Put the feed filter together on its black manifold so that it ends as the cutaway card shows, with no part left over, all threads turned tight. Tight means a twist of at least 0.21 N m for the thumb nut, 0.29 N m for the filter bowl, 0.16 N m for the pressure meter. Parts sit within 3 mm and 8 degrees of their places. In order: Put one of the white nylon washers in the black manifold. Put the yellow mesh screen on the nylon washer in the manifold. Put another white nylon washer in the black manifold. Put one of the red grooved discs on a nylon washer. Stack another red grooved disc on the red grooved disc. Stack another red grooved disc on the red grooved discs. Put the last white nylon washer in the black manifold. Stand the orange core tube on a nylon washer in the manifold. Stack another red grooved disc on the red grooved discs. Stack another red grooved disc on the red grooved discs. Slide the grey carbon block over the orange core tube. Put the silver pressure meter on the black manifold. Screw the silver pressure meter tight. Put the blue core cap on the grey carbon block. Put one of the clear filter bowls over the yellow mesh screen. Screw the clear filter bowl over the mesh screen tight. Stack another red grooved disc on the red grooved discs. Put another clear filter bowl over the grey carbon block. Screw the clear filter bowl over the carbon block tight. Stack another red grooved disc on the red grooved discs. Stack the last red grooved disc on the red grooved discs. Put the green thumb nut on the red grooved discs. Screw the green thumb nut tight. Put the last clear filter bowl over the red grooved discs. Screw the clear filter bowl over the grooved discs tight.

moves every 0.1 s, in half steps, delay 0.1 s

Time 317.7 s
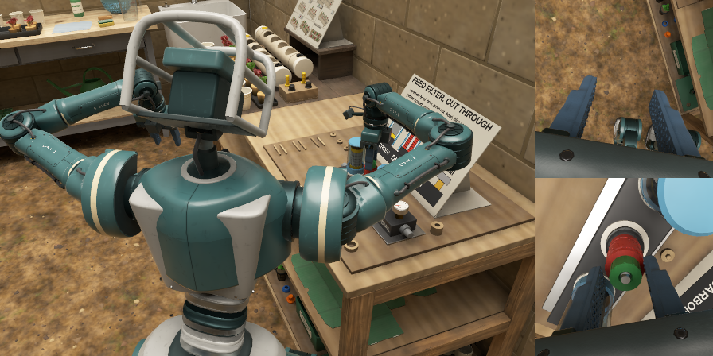C534 R566674526500600500525500597037e589620454 L421651529507594533598500479051e349616482

R502500501500384500500
R502500501500386500500
R500500500500386500500e500500500
R498500499500386500500
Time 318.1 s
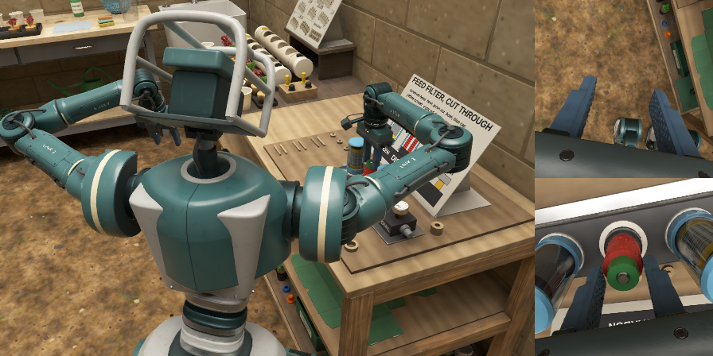C534 R566674526500600500445500584037e589621454 L421651529507594533598500479051e349616482

R498500499501386498500
R501502498501394498500
R502500501500432500500
R502500501500474500500
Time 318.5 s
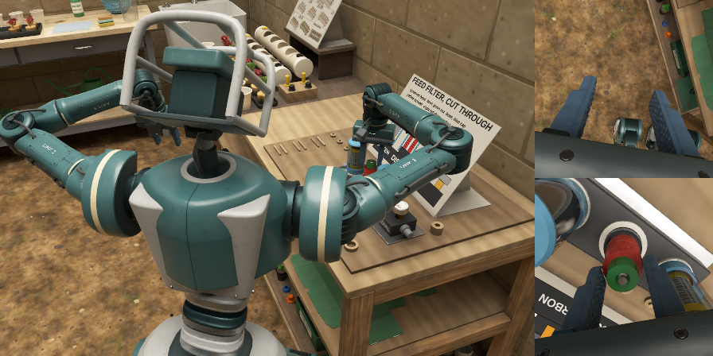C534 R566674526500600500404500529037e589622454 L421651529507594533598500479051e349616482

hold
R500500500500500500500
hold
R500500500500500500480
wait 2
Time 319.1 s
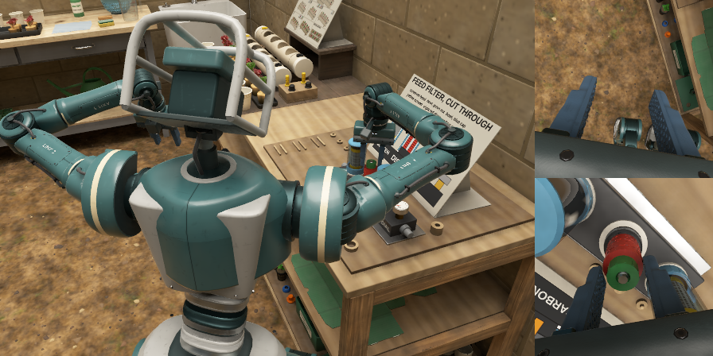C534 R566674526500600500404500527031e589622454 L421651529507594533598500479051e349616482

hold
hold
hold
R497500501500548500500
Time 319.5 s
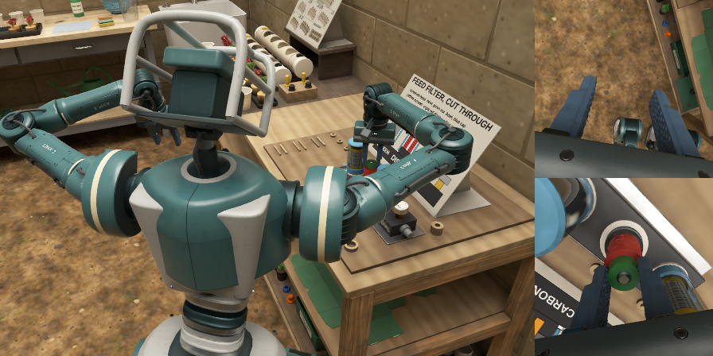C534 R566674526500600500405500530027e589622454 L421651529507594533598500479051e349616482

R497500501500594500500e498490499
R497500501499614502500
R497500501499618502500
R497500501500620500500
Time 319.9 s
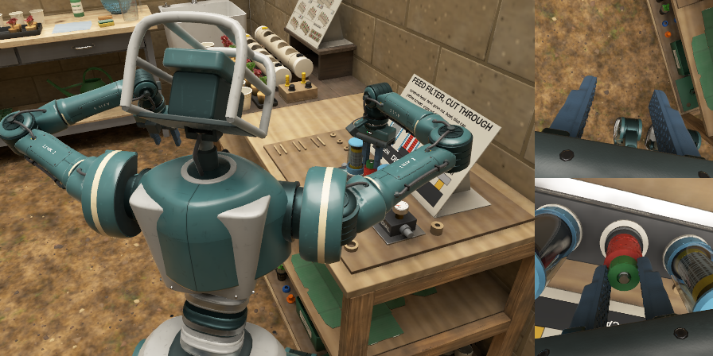C534 R566674526500600500448500585027e589621454 L421651529507594533598500479051e349616482

R497500501500618500500
R498500499500616500500
R498500499500616500500e500490496
R498500499500618500500
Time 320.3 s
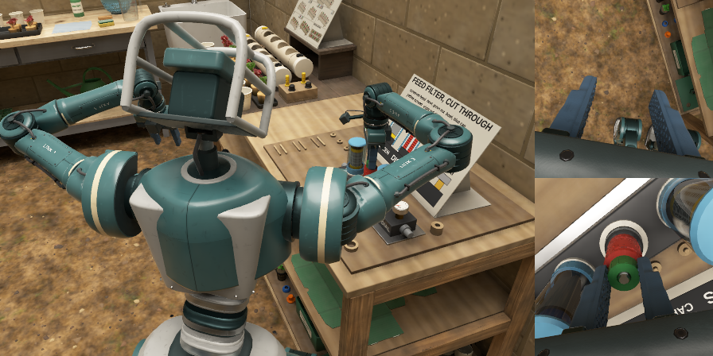C534 R566674526500600500540500592027e589620454 L421651529507594533598500479051e349616482

R498500499500618500500
R498500499500618500500
R498500499500618500500
R498500499500616500500e499490497
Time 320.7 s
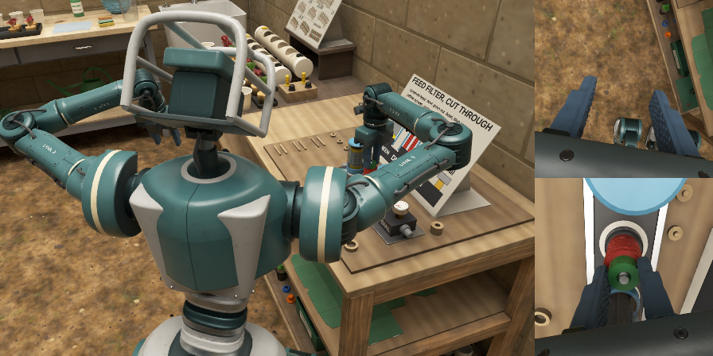C534 R566674526500600500592500540027e588619455 L421651529507594533598500479051e349616482

R498500499500616500500
R498500499500618500500
R498500499500618500500
R497500498500616500500
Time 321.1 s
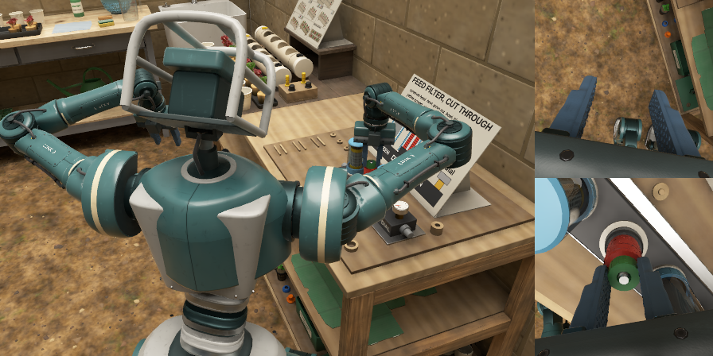C534 R566674526500600500591500458027e588618454 L421651529507594533598500479051e349616482

R497500498500616500500e498490499
R497500498500618500500
R497500498500614500500
R497500498500596500500
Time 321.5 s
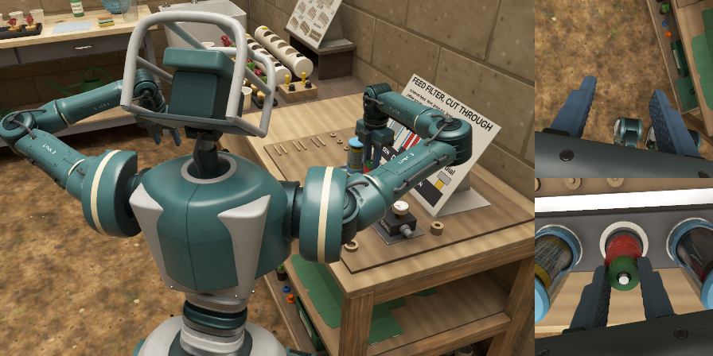C534 R566674526501600500521500402027e588617454 L421651529507594533598500479051e349616482

R498500499499576502500
R498500499499566502500
R498500499500562500500
R500500500500542500500
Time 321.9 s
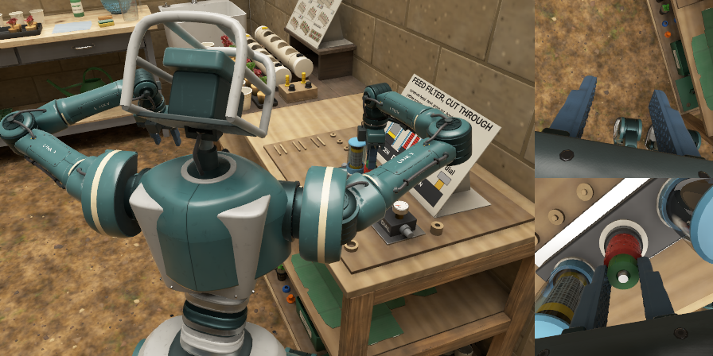C534 R566674527500600500478500403027e588616454 L421651529507594533598500479051e349616482

hold
hold
hold
R504500498500502500512
hold
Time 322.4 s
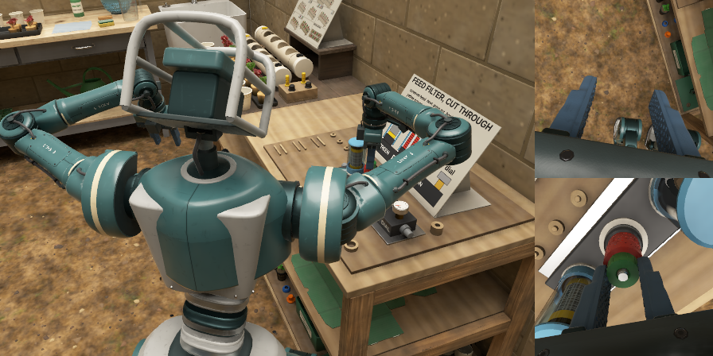C534 R566674527500600500475500403027e588616454 L421651529507594533598500479051e349616482

R501500498
hold
hold
hold
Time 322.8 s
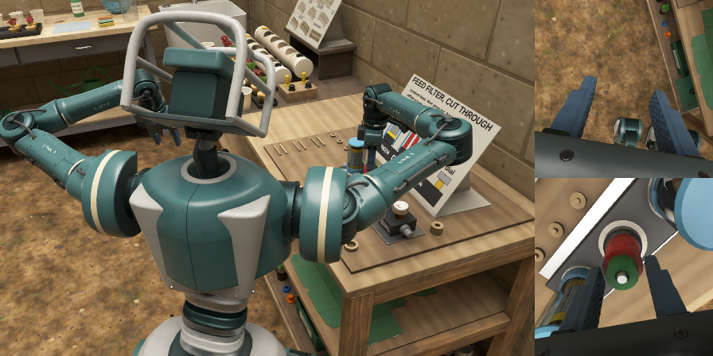C534 R566674526500600500474500403039e588616454 L421651529507594533598500479051e349616482

R499474497e498480496
R497446493500496500500e497472493
R493426486503476495500
R491426477506452490500
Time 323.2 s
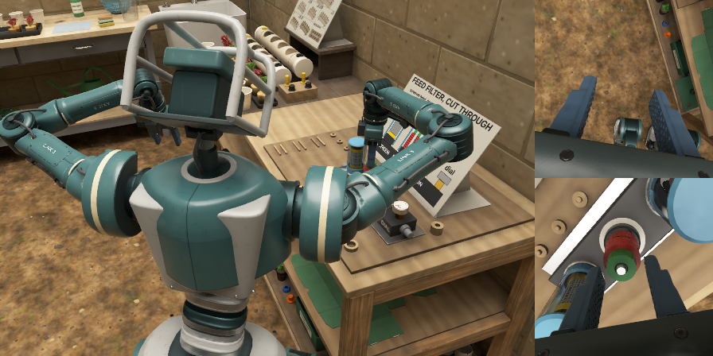C534 R565667525500600500477500403039e588612452 L421651529507594533598500479051e349616482

R488426471510432485500
R485432464509420482500
R480442456510414480500
R476456452511412483500
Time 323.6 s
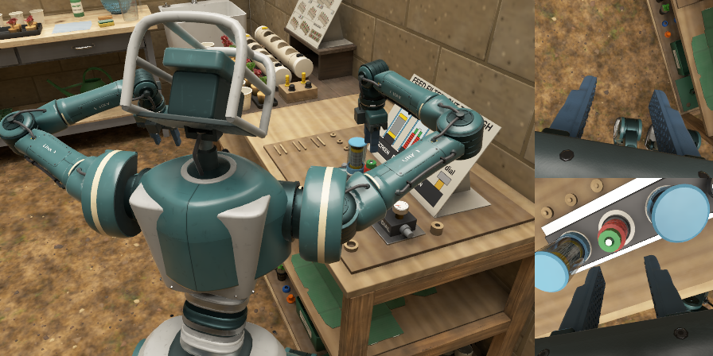C534 R563652518509599510528507404039e591608445 L421651529507594533598500479051e349616482

R474474448511412483500e522500448
R471488448509414482500
R471502448509416482500
R472512451510422485500
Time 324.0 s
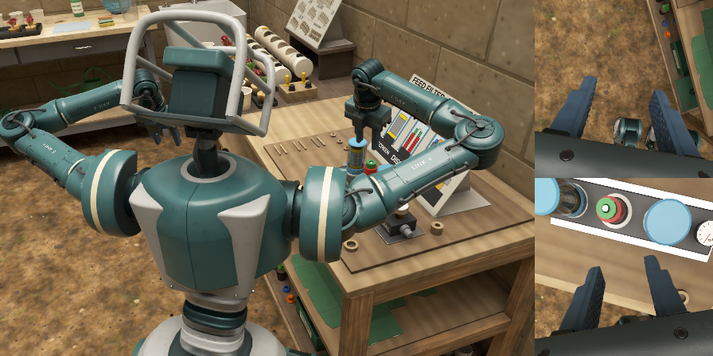C534 R557647508512596524580505440039e595610433 L421651529507594533598500478051e349616482

R478516460508438488500
R482514469505456492500
R489508484503478495500
R497504493
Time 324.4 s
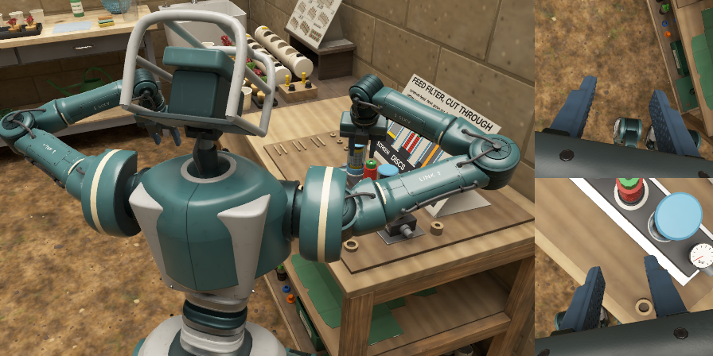C534 R553650500508594533597500477039e598614427 L421651529507594533598500479051e349616482

hold
hold
hold
B500501497
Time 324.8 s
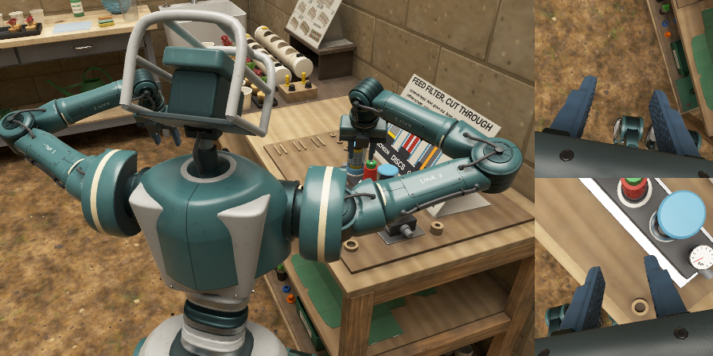C534 R553650500508594534598500478039e598614426 L421651529507594533598500479051e349616482

B501504493
B501507487
B502510482
B502512476
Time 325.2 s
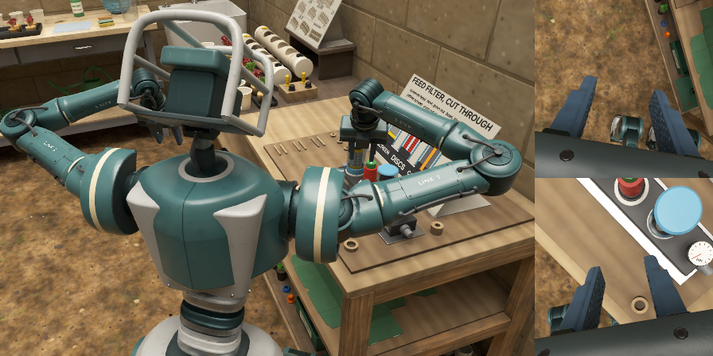C534 R553650497509594533597500475039e596614423 L422651531508594533597500475051e349616487

B503515471
B503518465
B504520461
B505522456
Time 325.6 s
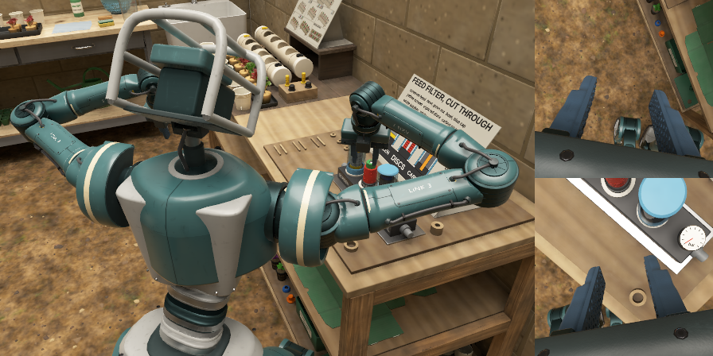C534 R554650491512594532594500465039e590614413 L427651538512594532594500466051e350616501

B506524452
B506527447
B506529443
B507531439
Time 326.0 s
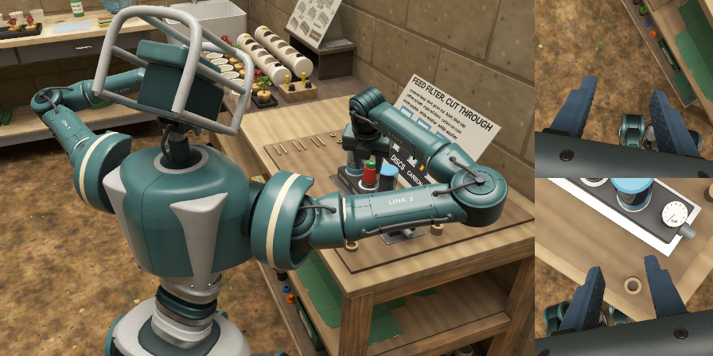C534 R555650481518594530586500450039e578614399 L438651548517594529587500450051e354616522

B507533436
B508535432
B508535430
B509536427
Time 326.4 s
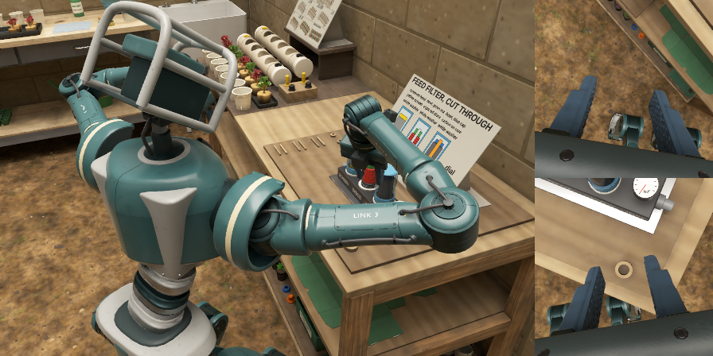C534 R553650468523594526574500433039e560614384 L452651558523594525575500434051e365616549

B509537426
B509539424
B509540421
B510541420
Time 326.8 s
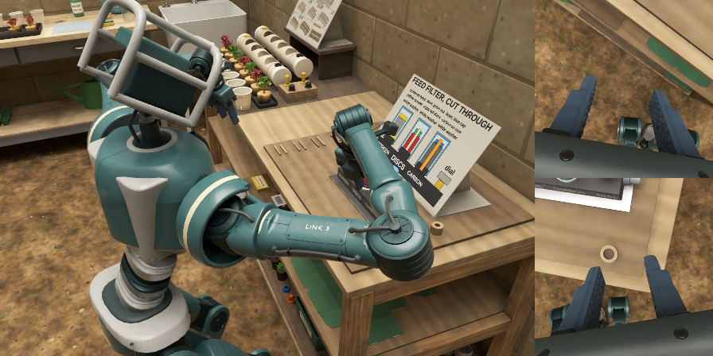C534 R549650457528594521560500420039e536614371 L467651564527594520561500420051e382616575

B510541419
B510540421
B510540420
B510540420
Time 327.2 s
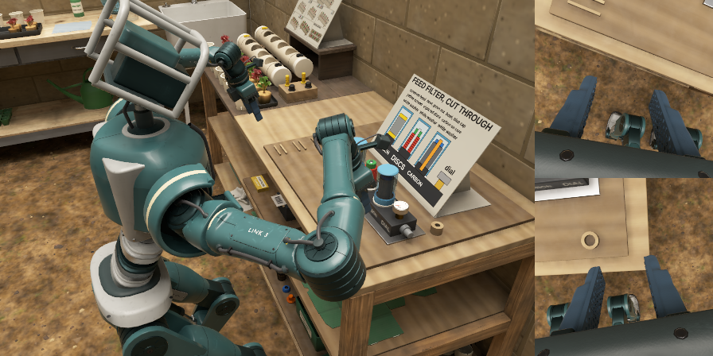C534 R541650444532594514540500408039e509614364 L487651568531594514540500408051e407616599

B509540421
B509540422
B509539424
B509537426
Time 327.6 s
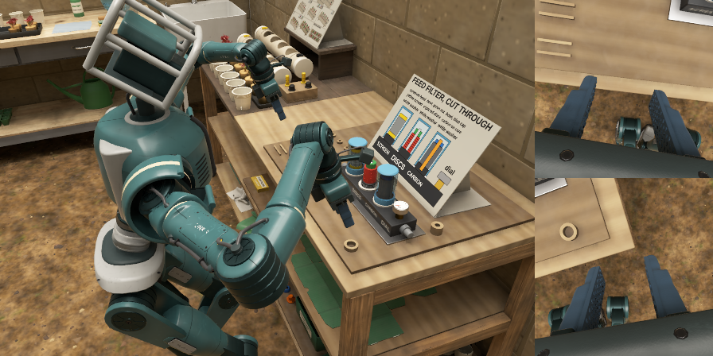C534 R531650434534594506518500402039e481614364 L506651567533594506518500402051e435616615

B509536428
B508535431
B508534433
B507532437
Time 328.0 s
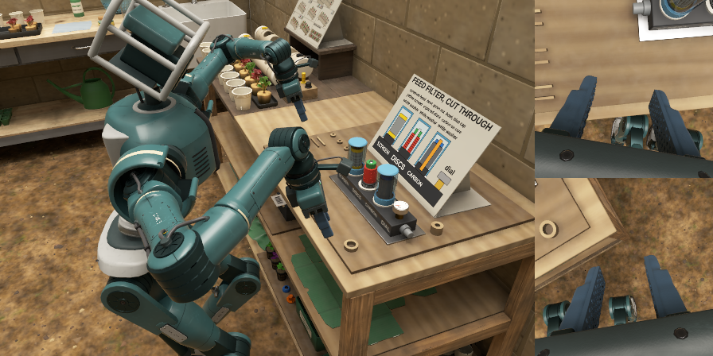C534 R519650427535594498495500400039e457614368 L525651562534594498495500400051e464616624

B507530440
B506528444
B506526449
B505524454
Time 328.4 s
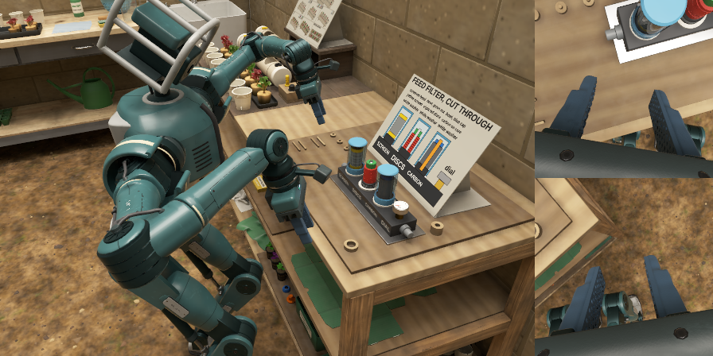C534 R510650423534594493481500402039e438614376 L536651556533594494481500402051e487616627

B504522457
B503519462
B503517468
B503514473
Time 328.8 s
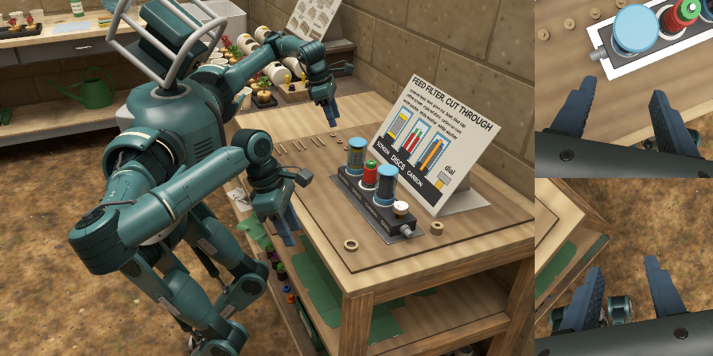C534 R503650422533594489469500405039e426614383 L544651551532594490470500405051e504616626

B502511478
B502508483
B501506488
hold
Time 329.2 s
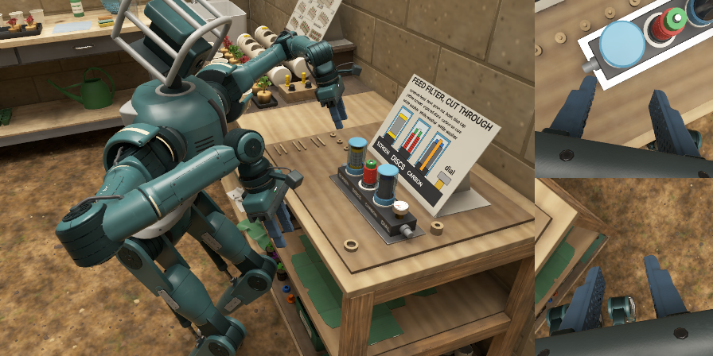C534 R500650421532594488464500407039e421614386 L548651548532594488465500406051e511616625

hold
hold
hold
hold
L515498521501496498521
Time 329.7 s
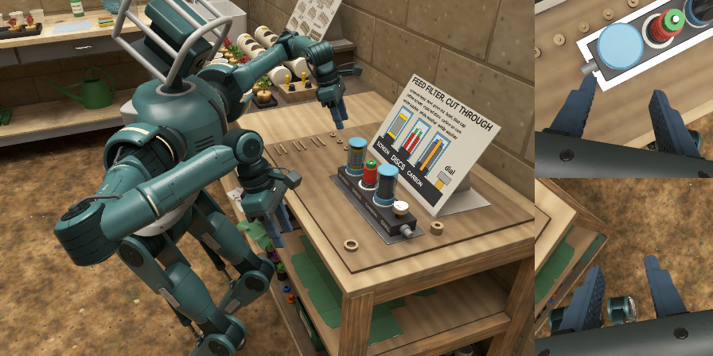C534 R500650421532594487464500407039e421614387 L548651548532594488465500406051e511616626

L532496547499490497500
L549496575499484494500
L561494594499482494500
L569492604500480493500
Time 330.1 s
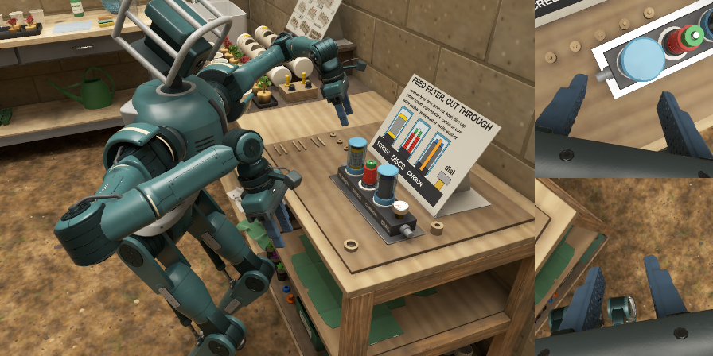C534 R500650421532594488464500407039e421614387 L557650562536593491474500403072e505620632

L573492609500478493500
L573494611500476493500
L572494610500476493500
L573492609501478491500
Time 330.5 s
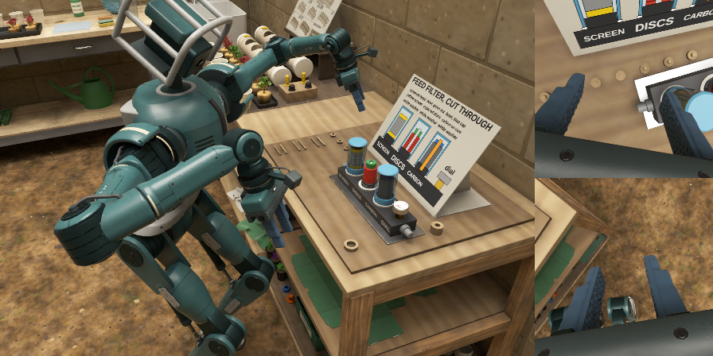C534 R500650421532594488464500407039e421614387 L570649582540591496488500401072e499625636

L573490609501478491500
L574492610501478491500
L574494610501476491500
L576500608501476491500e514488490
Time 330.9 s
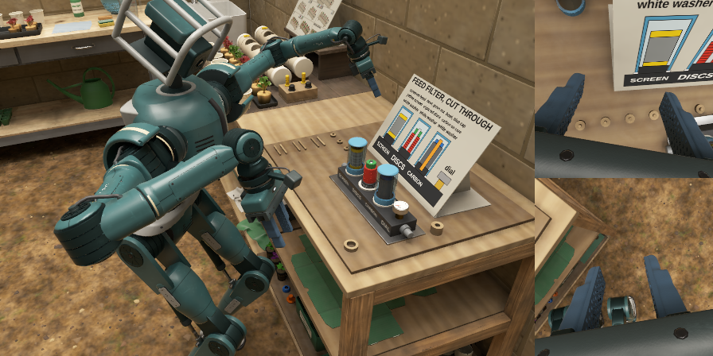C534 R500650421532594488464500407039e421614387 L586648605545589502504500400072e499625636

L579510603501476491500
L581536585500482493500
L579566565500490496500
L574586543
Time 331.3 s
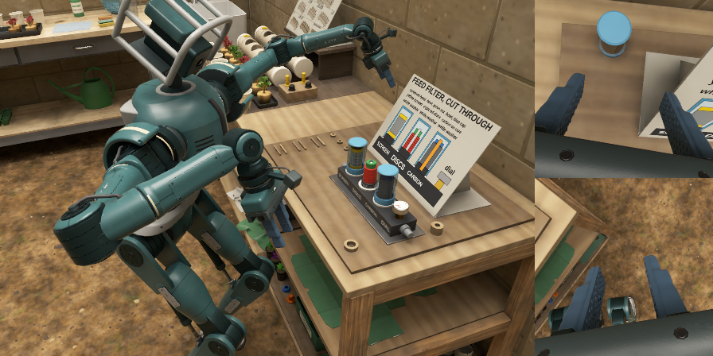C534 R500650421532594487464500407039e421614387 L602653625548587509519499402072e505624632

L563590524
L547576509
L532556502501500498500
L517528499
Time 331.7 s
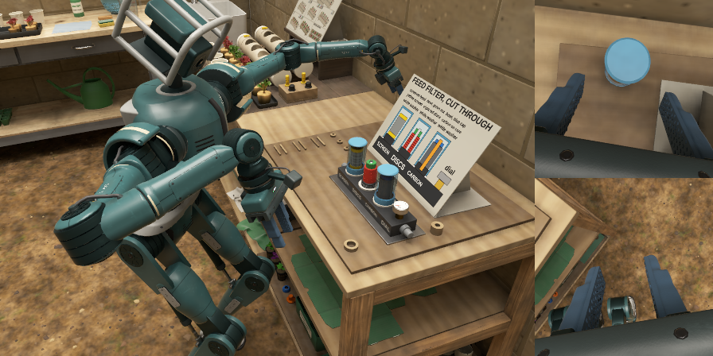C534 R500650421532594487464500407039e421614387 L614670630549587510520500402072e512626627

L508510498
hold
hold
hold
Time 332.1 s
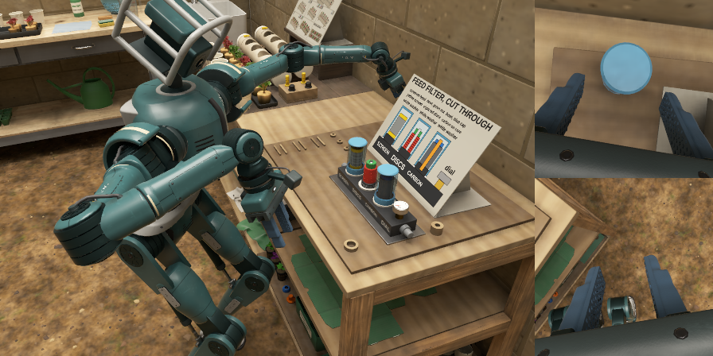C534 R500650421532594487464500407039e421614387 L615672630549587510520500402072e513626626

hold
hold
L499498497
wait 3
L509514504500490500500
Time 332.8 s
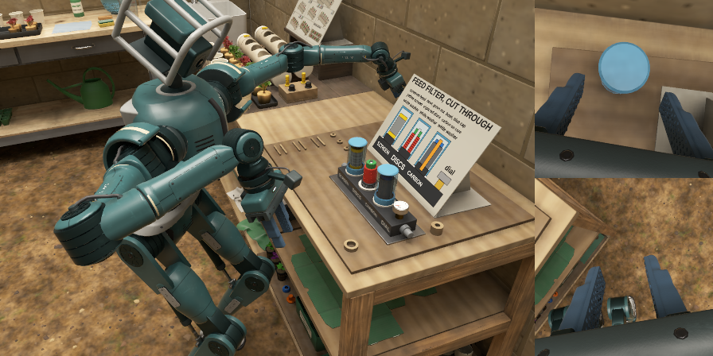C534 R500650421532594487464500407039e421614387 L615672630549587510520500402072e513626626

L518528505500482500500
L519534503500486500500
L515528503
L514524504
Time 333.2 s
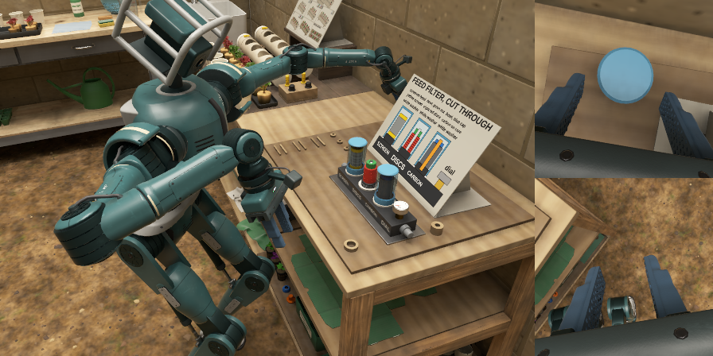C534 R500650421532594487464500407039e421614387 L618677630548587514529500404072e517628622

L514524504
L514524504
L512522503
L508514503
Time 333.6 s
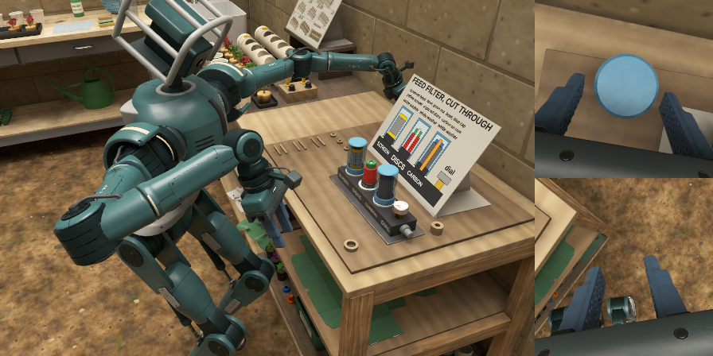C534 R500650421532594487464500407039e421614387 L621683631548587514528500404072e520630618

hold
hold
hold
hold
L500500500500500500477
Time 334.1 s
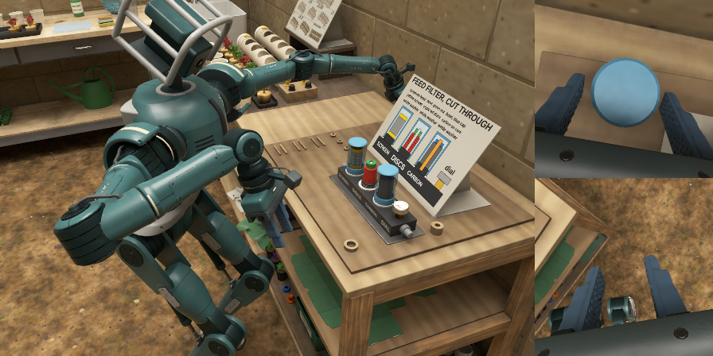C534 R500650421532594487464500407039e421614387 L622683631548587514528500404072e521630618

hold
hold
hold
hold
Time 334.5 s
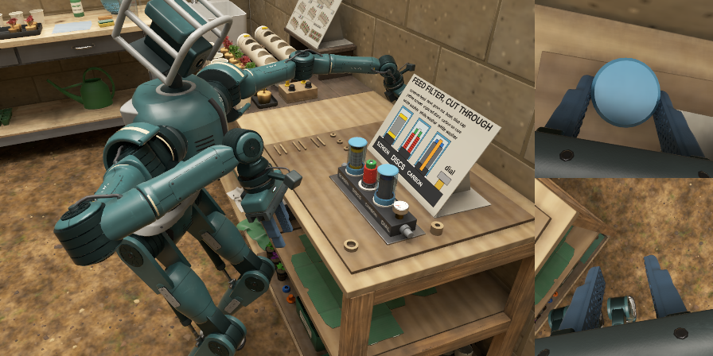C534 R500650421532594487464500407039e421614387 L622683631548587514528500404056e521630618

hold
L500500500500500500493
L500500500500500500504
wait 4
L500474500
L496444500
L482410495e479460522
L466394490
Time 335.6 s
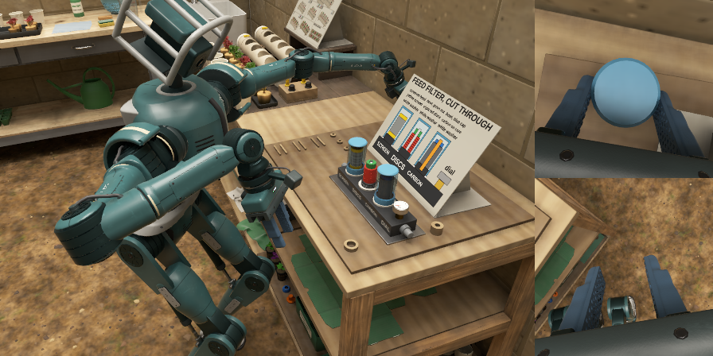C534 R500650421532594487464500407039e421614387 L620673631548586514528500404056e519626620

L452386486
L443386482
L437386476
L434394469
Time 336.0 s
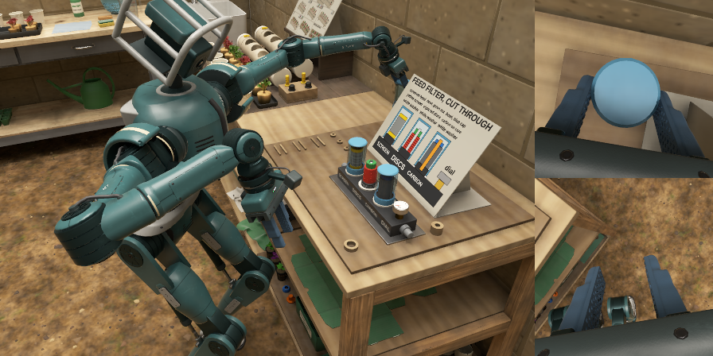C534 R500650421532594487464500407039e421614387 L610652628548586514528500404056e510620628

L428410449500498500500
L423430427
L425460406
L426484393
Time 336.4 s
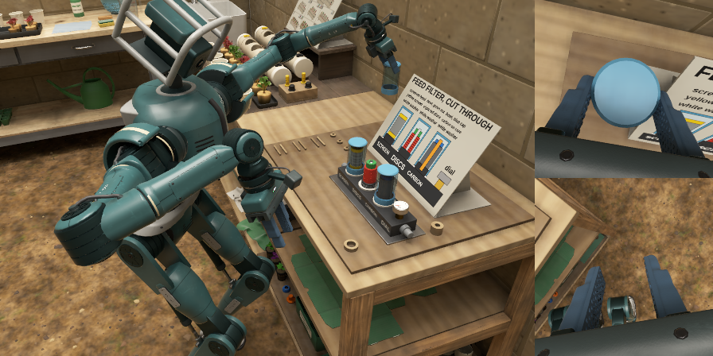C534 R500650421532594487464500407039e421614387 L595635616549586515529500404056e504619632

L428502390e492496505
L429506388e502490497
L432506385e512484489
L437508381
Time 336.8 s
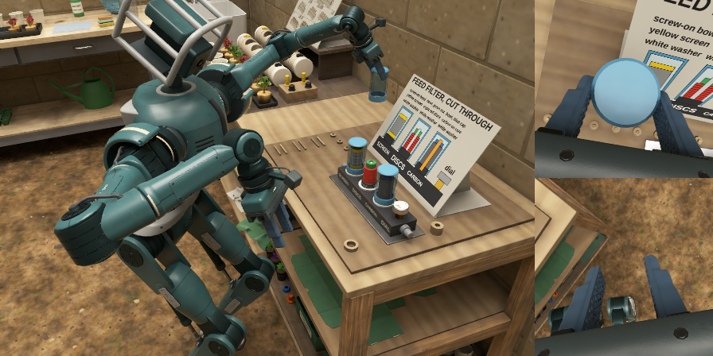C534 R500650421532594487464500407039e421614387 L580635593549586515529500404056e504618632

L443510378
L450510375
L459510371e551458440
L472510370
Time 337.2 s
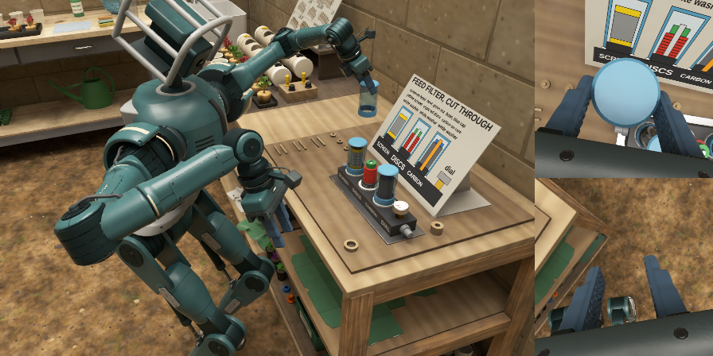C534 R500650421532594487464500407039e421614387 L568636568548586515529500404056e513611623

L485508369
L496510369
L503518373
L504526386e540480404
